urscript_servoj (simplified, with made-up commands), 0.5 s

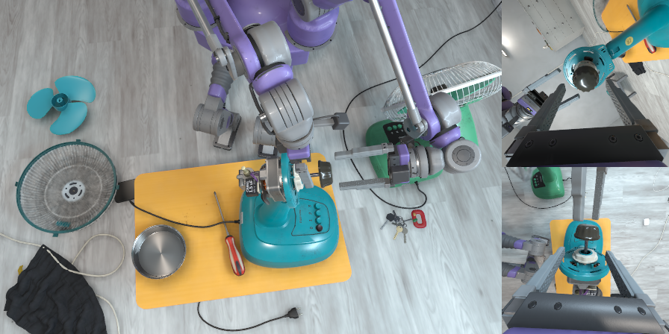R joints -37 29 78 7 73 111, 450 236 789, -6 27 -96, 97 23 0, 80. L joints 41 31 118 77 113 -45, 432 318 750, 23 -93 -27, 37 34 -86, 80. Torso joints 63. Camera 810 194 1548, -39 -9 -92, -22 97 0
right: servoj([-0.6508, 0.5080, 1.3625, 0.1186, 1.2770, 1.9416])
right: rq_move(0)
left: servoj([0.7137, 0.5350, 2.0567, 1.3409, 1.9714, -0.7823])
left: rq_move(0)
set_torso([0.063])

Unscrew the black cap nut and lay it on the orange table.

right: servoj([-0.6455, 0.5361, 1.5392, 0.1212, 1.2771, 1.9304])
right: rq_move(193)
left: servoj([0.6553, 0.5192, 2.0934, 1.3436, 1.9226, -0.7718])
left: rq_move(10)
